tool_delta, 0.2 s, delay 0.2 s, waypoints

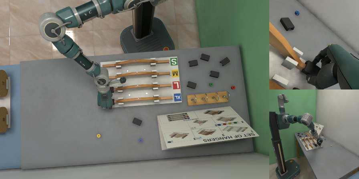R -143 1291 104, -1 100 -1, 6 -1 -100, 15, tips 16 27 124, 16 68 125, 7 45 63, -10 43 56, -22 42 51. Base. Camera 2119, 0 99 13, 100 1 0

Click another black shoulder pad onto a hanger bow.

R500500503501500500487t506543479i507459479m500500501r500500501l501499501 B500500500
